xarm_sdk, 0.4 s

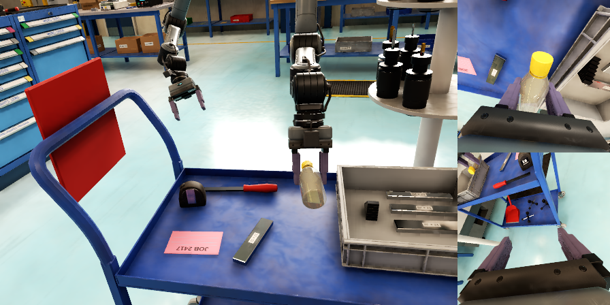R 349 -62 773, 36 64 -68, 67 -68 -30, 94. L 512 538 775, 30 21 -93, -60 80 -2, 50. Base. Camera 1123 892 1223, -63 -63 -46, -67 74 -10
right.set_servo_cartesian([348.7, -61.7, 773.1, -156.0, -42.3, 27.6])
right.set_gripper_position(850)
left.set_servo_cartesian([512.0, 538.4, 775.0, -178.9, 21.4, -142.7])
left.set_gripper_position(450)
base.move(0.0, 0.0, 0.0)

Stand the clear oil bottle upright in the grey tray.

right.set_servo_cartesian([348.9, -61.2, 773.2, -156.0, -42.3, 27.6])
left.set_servo_cartesian([509.4, 570.5, 791.0, -164.5, 25.1, -111.7])
left.set_gripper_position(359)
base.move(0.0, 0.1, 0.0)
